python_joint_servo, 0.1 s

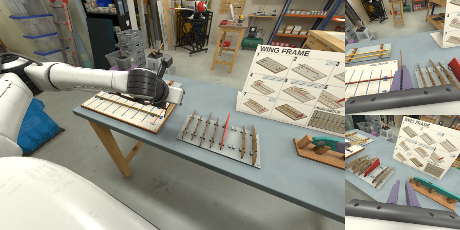R joints 58 79 -40 133 -103 64 27, 480 -242 152, 66 33 -67, 45 -89 0, 20. L joints 92 60 -92 130 -138 78 81, 538 238 89, 76 5 -65, 7 -100 0, 4. Torso joints 328. Base. Head 28 43. Camera 143 39 407, 64 35 -68, 47 -88 0
right.servo_j([1.020, 1.375, -0.704, 2.316, -1.793, 1.121, 0.476])
right.gripper.move(0.020)
left.servo_j([1.605, 1.047, -1.608, 2.275, -2.413, 1.353, 1.405])
left.gripper.move(0.004)
torso.move(0.328)
base.move(0.000, 0.000, 0.000)
head.move(0.494, 0.750)

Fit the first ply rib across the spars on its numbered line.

right.servo_j([1.028, 1.371, -0.701, 2.314, -1.787, 1.133, 0.476])
left.servo_j([1.630, 1.227, -1.624, 2.277, -2.371, 1.228, 1.276])
left.gripper.move(0.000)
torso.move(0.325)
head.move(0.492, 0.750)
